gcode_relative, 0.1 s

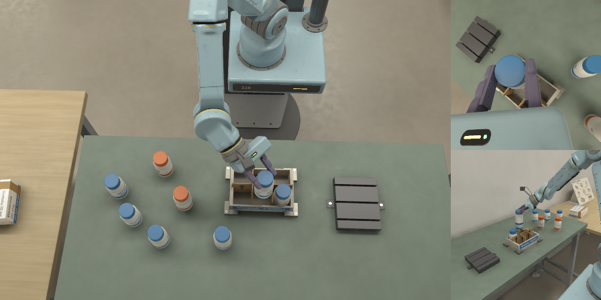R 604 -16 207, 59 59 -55, 71 -71 -1, 39. Camera 941 -65 1194, -39 -3 -92, -4 100 -2

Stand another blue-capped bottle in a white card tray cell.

G91 G1 X0.1 Y0.4 Z-6.3 A0.0 B0.0 C0.0 S29.5
